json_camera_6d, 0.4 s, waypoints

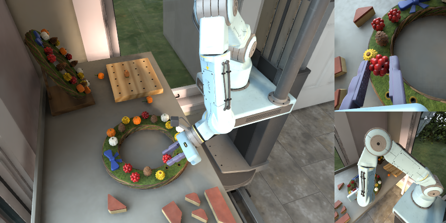R 0 134 785, -82 56 13, -33 -65 68, 29. Base. Camera 724, 0 -72 -69
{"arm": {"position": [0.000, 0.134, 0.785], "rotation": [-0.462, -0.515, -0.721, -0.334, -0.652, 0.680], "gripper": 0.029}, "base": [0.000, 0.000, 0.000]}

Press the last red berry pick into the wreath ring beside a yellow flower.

{"arm": {"position": [-0.001, 0.136, 0.787], "rotation": [-0.458, -0.515, -0.725, -0.336, -0.654, 0.678], "gripper": 0.000}, "base": [0.000, 0.000, 0.000]}
